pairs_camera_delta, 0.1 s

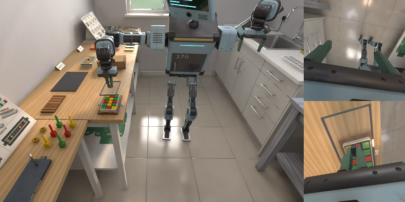R -265 -99 1094, 4 80 59, 100 -1 -5, 11. L 595 -316 1051, -1 80 60, -100 -4 5, 110. Base. Camera 675, 1 -80 -60

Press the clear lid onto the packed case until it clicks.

R: position x=+2 y=+34 z=-40 rotation rx=-1.0 ry=-0.5 rz=-0.9 grip=-10 | L: position x=+0 y=+0 z=+0 | base forward=+0 left=+0 turn_left=+0.0
